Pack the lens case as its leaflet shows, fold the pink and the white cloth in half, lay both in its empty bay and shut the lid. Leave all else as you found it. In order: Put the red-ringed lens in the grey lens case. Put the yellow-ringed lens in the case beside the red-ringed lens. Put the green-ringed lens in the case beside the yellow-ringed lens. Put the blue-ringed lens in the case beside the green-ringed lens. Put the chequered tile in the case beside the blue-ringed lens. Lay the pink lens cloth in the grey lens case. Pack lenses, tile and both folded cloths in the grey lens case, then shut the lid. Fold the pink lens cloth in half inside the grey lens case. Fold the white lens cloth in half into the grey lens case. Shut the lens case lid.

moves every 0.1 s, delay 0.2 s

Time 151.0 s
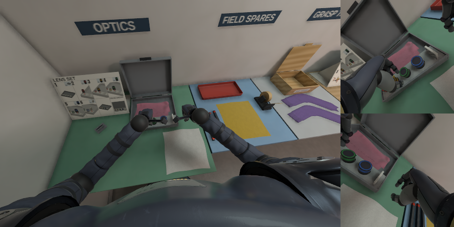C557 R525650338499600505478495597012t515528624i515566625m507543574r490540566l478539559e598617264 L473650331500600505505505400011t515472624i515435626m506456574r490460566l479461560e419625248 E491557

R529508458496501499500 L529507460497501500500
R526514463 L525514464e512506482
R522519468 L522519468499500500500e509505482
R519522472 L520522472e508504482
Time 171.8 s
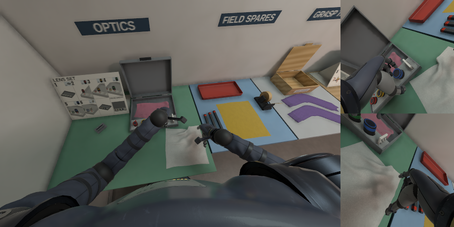C557 R547664318501600493479507597072t515488623i515606624m506544574r490541566l478539560e616604249 L493647339500600499491499400038t515488624i515413626m506456574r490459566l479461560e433623263 E491557

L497500536t500497500i500504500e504488523
L497500536t500497500i500504500
L496500536t500497500i500504500
L496502534t500497500i500504500
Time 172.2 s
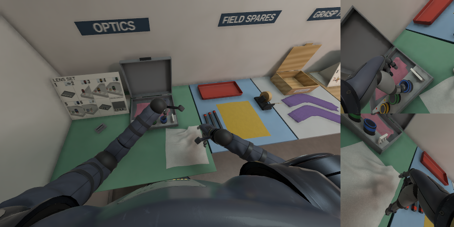C557 R547664318501600493479507597072t515488623i515606624m506544574r490541566l478539560e616604249 L492647354500600500490500400032t515484624i515418626m506456574r490459566l479461560e436618272 E491557

L497504531t500497500i500505500
L498508527t500497500i500505500
L497512525t500497500i500506500
L497514523t500496500i500506500
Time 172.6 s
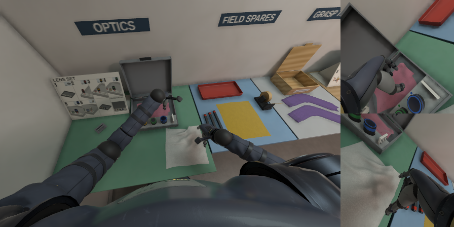C557 R547664318501600493479507597072t515488623i515606624m506544574r490541566l478539560e616604249 L490649369500600500490500400025t515480624i515424626m506456574r490459566l479461560e439613280 E491557

L498515521t500496500i500506500e503487514
L499515519t500496500i500506500e499485516
L497515516t500496500i500506500e498486514
L498515510t500496500i500507500e499490510
